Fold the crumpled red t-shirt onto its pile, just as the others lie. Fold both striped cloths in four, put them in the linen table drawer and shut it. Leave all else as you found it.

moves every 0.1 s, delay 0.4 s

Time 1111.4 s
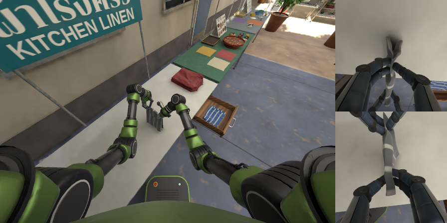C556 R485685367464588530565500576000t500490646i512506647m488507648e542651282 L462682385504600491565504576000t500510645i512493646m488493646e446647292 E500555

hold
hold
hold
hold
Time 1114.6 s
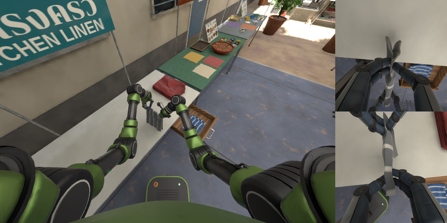C556 R485686367464588530565500576000t500490646i512506647m488507648e539650280 L462683385504600491565504576000t500510645i512493646m488493646e442646290 E500555

B526433503
B525435503
B524438503
B522441503
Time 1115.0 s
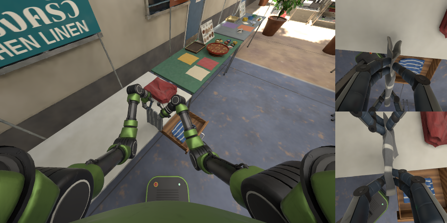C556 R485686367464588530565500576000t500490646i512506647m488507648e538650280 L462683385504600491565504576000t500510645i512493646m488493646e442646290 E500555

B521444503
B519448503
B518454502
B516459502
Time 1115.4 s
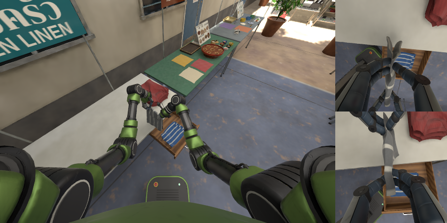C556 R485686366464588530565500576000t500490646i512506647m488507648e538650280 L461683385504600491565504576000t500510645i512493646m488493646e442646290 E500555

B514463502
B512469502
B510475501
B507481501
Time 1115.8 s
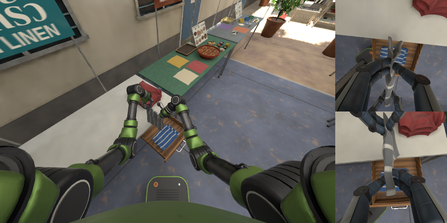C556 R484686366464588530565500576000t500490646i512506647m488507648e539650280 L461683385504600491565504576000t500510645i512493646m488493646e442646291 E500555

B504487501
B502493500
hold
hold
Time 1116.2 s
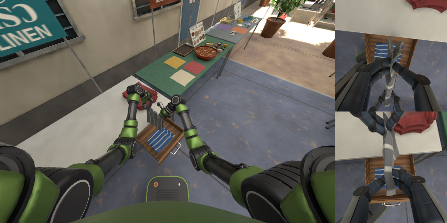C556 R484686366464588530565500576000t500490646i512506647m488507648e540650280 L461683385504600491565504576000t500510645i512493646m488493646e444646291 E500555

hold
hold
hold
hold
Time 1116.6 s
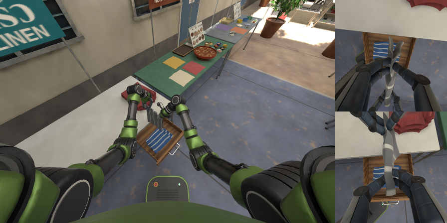C556 R485686366464588530565500576000t500490646i512506647m488507648e542650281 L462683385504600491565504576000t500510645i512493646m488493646e445646292 E500555

hold
hold
hold
hold
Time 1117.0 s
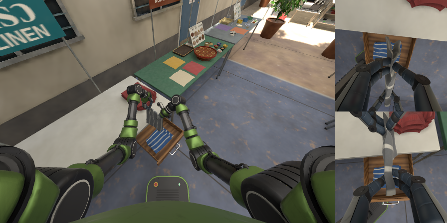C556 R485686366464588530565500576000t500490646i512506647m488507648e542650281 L462683385504600491565504576000t500510645i512493646m488493646e446646292 E500555

hold
hold
hold
hold
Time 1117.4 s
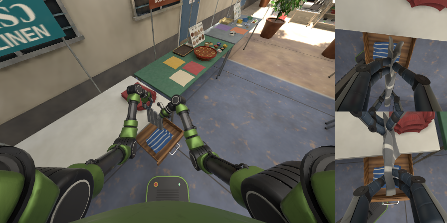C556 R485686367464588530565500576000t500490646i512506647m488507648e542650281 L462683385504600491565504576000t500510645i512493646m488493646e446646292 E500555

hold
hold
hold
hold
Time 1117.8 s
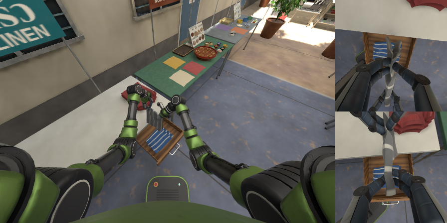C556 R485686366464588530565500576000t500490646i512506647m488507648e542650281 L462683385504600491565504576000t500510645i512493646m488493646e446646292 E500555

hold
hold
hold
hold
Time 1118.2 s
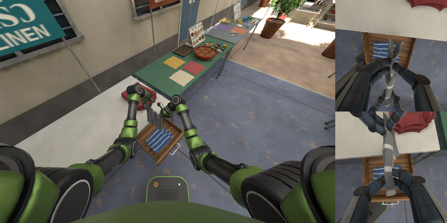C556 R485686366464588530565500576000t500490646i512506647m488507648e542650281 L462683385504600491565504576000t500510645i512493646m488493646e446646292 E500555

hold
hold
hold
hold
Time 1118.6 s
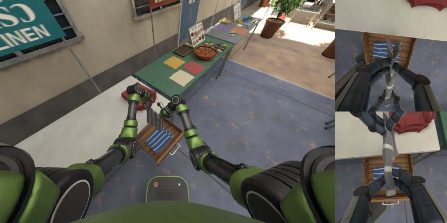C556 R485686366464588530565500576000t500490646i512506647m488507648e542650281 L462683385504600491565504576000t500510645i512493646m488493646e446646292 E500555

hold
hold
hold
hold
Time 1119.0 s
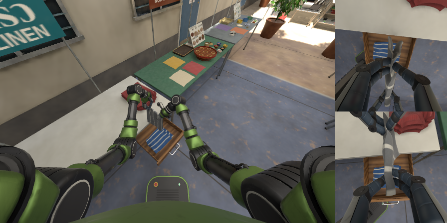C556 R485686366464588530565500576000t500490646i512506647m488507648e542650281 L462683385504600491565504576000t500510645i512493646m488493646e446646292 E500555

hold
hold
hold
hold
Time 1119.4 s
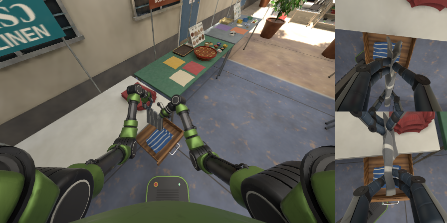C556 R485686366464588530565500576000t500490646i512506647m488507648e542650281 L462683385504600491565504576000t500510645i512493646m488493646e446646292 E500555

hold
R504499501501500500500 L504499501501500500500
R508499503502500499500 L508499503502500499500
R515500506503500498500 L515500506504500498500
R521500509504500496500 L521500509506500497500
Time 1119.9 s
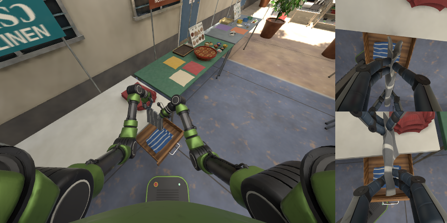C556 R485686366464588530565500576000t500490646i512506647m488507648e542650281 L462683385504600491565504576000t500510645i512493646m488493646e446646292 E500555

R528501513505501495500 L528501513509500496500
R533501516506501494500 L533501516510500496500
R536501518507500494500 L537502517511500495500
R537501519508500493500 L538501518511500495500
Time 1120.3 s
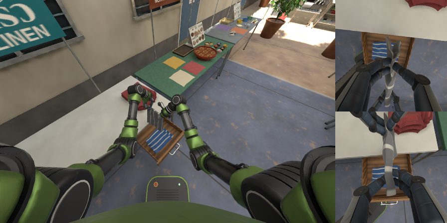C556 R487686368465588532565498576000t500490646i512506647m488507648e543650281 L464683386505600493565502576000t500510645i512493646m488493646e446646292 E500555

R537501519508500493500 L538501519512500494500
R536501520508501493500 L537501520512500494500
R535501521509501493500 L536502521512500494500
R535502523509500492500 L535502523512499494500
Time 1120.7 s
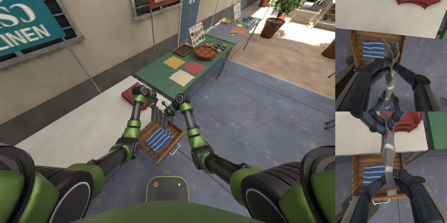C556 R496687373470588537565490576000t500490646i512506647m488507648e545650282 L473684391509600502565492576000t500510645i512493646m488493646e449646292 E500555

R534502524510500492500 L534502524511499494500
R534502525510500492500 L533502524511499494500
R533502525510500492500 L534503524511499494500
R534502525510500492500 L533502525512499493500
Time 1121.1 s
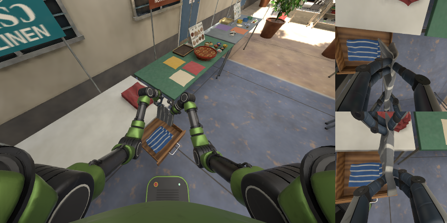C556 R508687379476586545564479574000t500490646i512506647m488507648e547650283 L485685398515598514564479574000t500510645i512493646m488493646e452645292 E500555

R533503525510500492500 L533502525512499493500
R533503525510500492500t500535477 L532502524512499493500
R530502523509500493500 L530502523511499494500
R527501520508500494500 L527502520509499495500
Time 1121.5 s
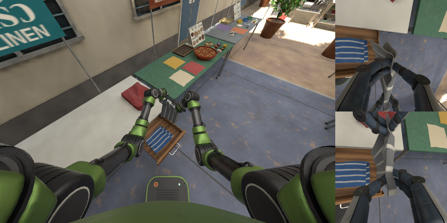C556 R519688388483583554561466571000t500490646i512506647m488507648e549649285 L496686406521594526562467571000t500510645i512493646m488493646e455643295 E500555

R521500515506500495500 L521501515507499496500
R515501510505500496500 L514501510505499497500
R508500506 L508500505
hold
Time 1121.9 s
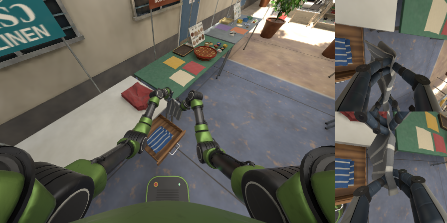C556 R529689396490578562558454567000t500490646i512506647m488507648e551648287 L507687415527589537558454567000t500510645i512493646m488493646e459640298 E500555

hold
hold
hold
hold
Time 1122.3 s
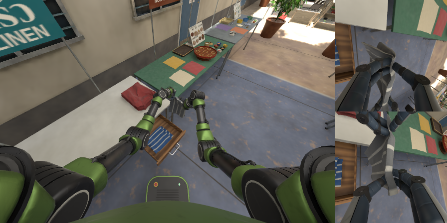C556 R535690401493574566556448565000t500490646i512506647m488507648e552647288 L512688420530585543556448565000t500510645i512493646m488493646e461636301 E500555

hold
L500497498501500500500
hold
hold
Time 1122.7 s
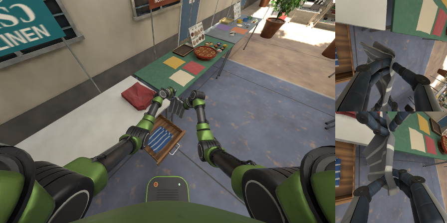C556 R535690401493574567555447564000t500490646i512506647m488507648e552647289 L513687420530585543555447564000t500510645i512493646m488493646e461636302 E500555

hold
hold
hold
L499499498
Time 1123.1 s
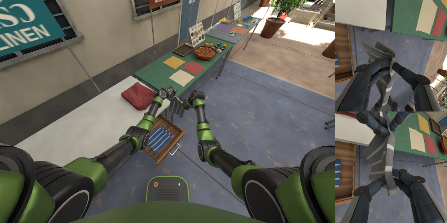C556 R535690401493574567555447564000t500490646i512506647m488507648e552647288 L513687420530585544556447564000t500510645i512493646m488493646e461636302 E500555

R500503498e500503502 L499502498e500502503
R500509498e500509502 L499508498e500508503
R500517498e500517502 L499517498e500516503
R500525499e500522503 L500525498e500521503
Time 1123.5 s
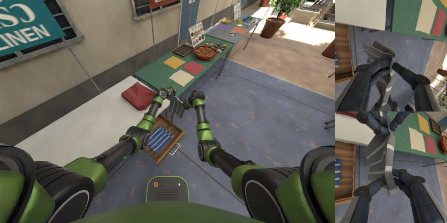C556 R535690401493574567555447564000t500490646i512506647m488507648e552647288 L513687420530585544556447564000t500510645i512493646m488493646e461636302 E500555

R499532499e500525502 L500532499e501523504
R499531499e500526502 L500531499e501524504
R499529499e500526502 L500529499e501525504
R500527499e500527502 L499527498e500526503
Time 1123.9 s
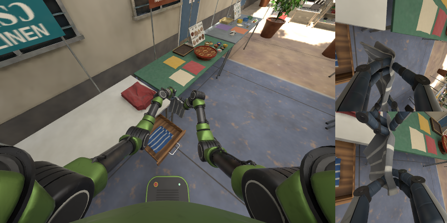C556 R535690401493574567555447564000t500490646i512506647m488507648e552648288 L513687420530585544556447564000t500510645i512493646m488493646e461637302 E500555

R500527499e500527503 L499526498e500526503
R500526499e500527503 L499525498e500526502
R500526499e500527503 L499525498e500526503
R500527499e500527502 L500527499e500526503
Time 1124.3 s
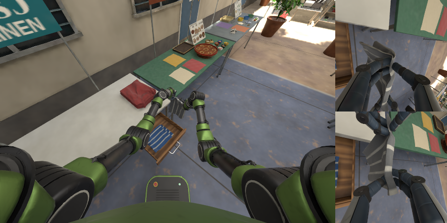C556 R535692401493574567555447564000t500490646i512506647m488507648e552648288 L513689420530585544556447564000t500510645i512493646m488493646e461636302 E500555

R499528499e500527502 L500528498e500526503
R499526499e500527502 L500526498e500526503
R499526499e500527502 L500525498e500526502
R500525498e500527502 L499525498e500526502
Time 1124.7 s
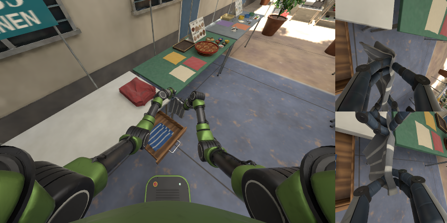C556 R535692401493574567555447564000t500490646i512506647m488507648e552647288 L513689420530585544556447564000t500510645i512493646m488493646e461636302 E500555

R500524498e500527502 L499523499e500526502
R500518499e500525503 L499518499e500525502
R500511499 Le500517502
L500504498
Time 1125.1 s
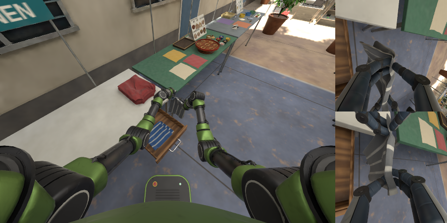C556 R535692401493574567555447564000t500490646i512506647m488507648e552647288 L513689420530585544556447564000t500510645i512493646m488493646e461636302 E500555

hold
L500500498
hold
hold
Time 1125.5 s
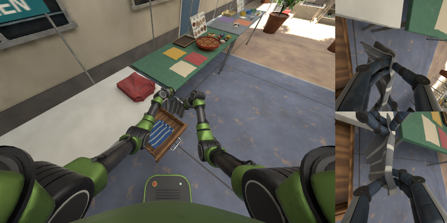C556 R535690401493574567555447564000t500490646i512506647m488507648e552647288 L513687420530585544556447564000t500510645i512493646m488493646e461636302 E500555

hold
hold
hold
hold
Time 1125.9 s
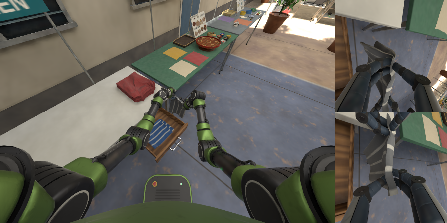C556 R535690401493574567555447564000t500490646i512506647m488507648e552647289 L513687420530585544556447564000t500510645i512493646m488493646e461637302 E500555

R499499499 L499499498
R498500497 L498499496
R496501495 L496500494
R492502490501500499500 L492502490501500499500
R488503486 L488503486
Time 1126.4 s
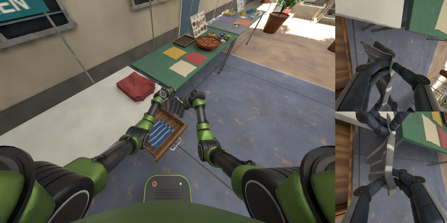C556 R535690401493574567555447564000t500490646i512506647m488507648e552647289 L513687420530585544556447564000t500510645i512493646m488493646e461636302 E500555

R485504482502500498500 L485505482501500498500
R482505480 L483505479501500498500
R481507478502500498500 L481507477502500498500
R480507477 L480507476502500498500
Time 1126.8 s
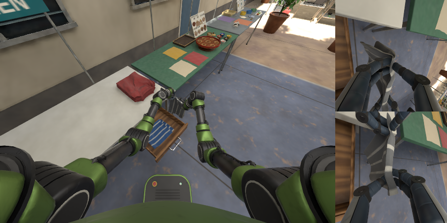C556 R534691399494574567555447564000t500490646i512506647m488507648e552648287 L511688418531584544555447564000t500510645i512493646m488493646e461638300 E500555

R480508476502500499500 L480508476
R480508477502500499500 L480508477502500499500
R481510477 L481510477
R482511478501500499500 L481511478501500499500
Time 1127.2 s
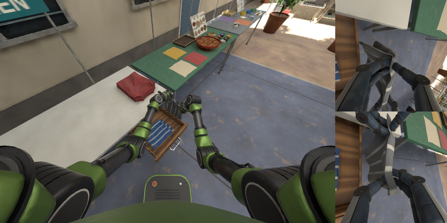C556 R529692394495573568554444563000t500490646i512506647m488507648e550651282 L506690412532583545554445563000t500510645i512493646m488493646e457643293 E500555

R482512478 L482512478501500499500
R482513479 L483513478
R482514478 L482514478
R482514478501500499500 L482514478
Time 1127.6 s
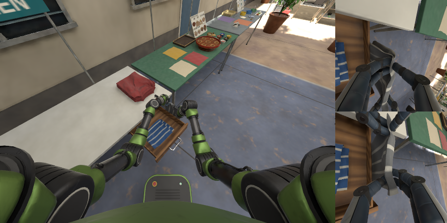C556 R523695387496572570554443562000t500490646i512506647m488507648e549654275 L500692406533582547554443562000t500510645i512493646m488493646e454649285 E500555

R482514478 L482514479501500499500
R482514478 L483514479
R483514479 L482514479
R482514479 L482514479
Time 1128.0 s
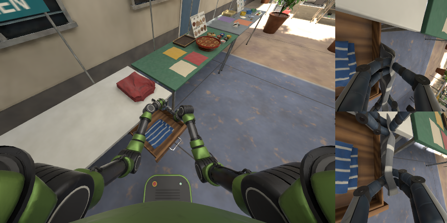C556 R517700380496571570553442562000t500490646i512506647m488507648e548656269 L494697399534581547553442562000t500510645i512493646m488493646e451653278 E500555

R483514479 L482514478
R482514478 L482514478
R483513478 L483513478
R482513478 L483513478
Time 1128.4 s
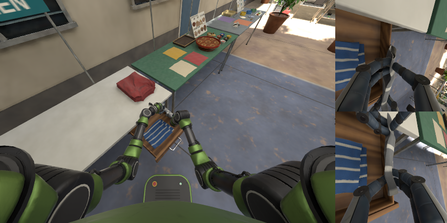C556 R511704374497571570553441561000t500490646i512506647m488507648e548657263 L489702393534581548553441561000t500510645i512493646m488493646e448655271 E500555

R482513478 L482513479
R482513478 L482513479
R484512480 L484513480
R486511482 L486511482
